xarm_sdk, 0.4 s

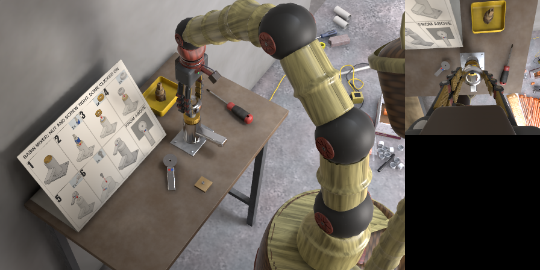R 487 -354 183, 1 0 -100, -33 -94 0, 54. Base. Camera 171 661 1493, 16 -56 -81, -96 -27 0
arm.set_servo_cartesian([487.1, -354.0, 183.3, -179.8, -0.5, -19.3])
arm.set_gripper_position(351)
base.move(0.0, 0.0, 0.0)

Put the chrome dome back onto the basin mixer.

arm.set_servo_cartesian([484.9, -354.5, 151.3, -180.0, -5.4, -19.2])
arm.set_gripper_position(284)
base.move(0.1, -0.2, 0.0)
